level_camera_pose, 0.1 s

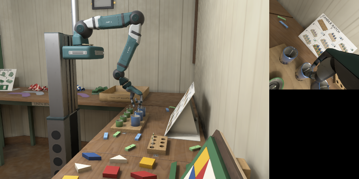R 14 334 1312, 1 100 0, 99 -1 -13, 6, tips 15 31 124, 16 61 125, 6 44 74. Base. Camera 456, 0 17 99, 100 0 0
R503584578501600500599499487006t500500500i500500500m500500500 B500500500

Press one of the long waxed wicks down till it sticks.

R503584578500600500599500487007i499502501
